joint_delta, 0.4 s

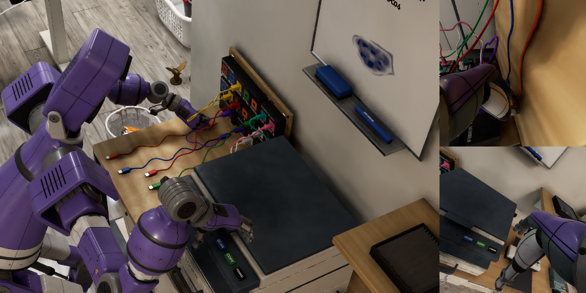R joints 64 87 29 99 -89 115 -172, 340 -481 459, 0 0 -100, 100 0 0, 96, tips 15 -12 123, 21 106 124, 4 106 125, -13 107 122. L joints 65 53 -48 72 122 -28 -137, 643 311 12, 81 7 -58, -9 100 0, 2, tips 14 -34 124, 16 -59 126, 6 -44 67, -10 -40 59. Torso joints 364. Base. Camera -61 -1308 1675, 30 64 -71, 92 -38 4

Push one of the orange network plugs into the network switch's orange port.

R500501500500500499500500 L471594494632486544578498t506471487i505531485m500500496r500499498 B500500500
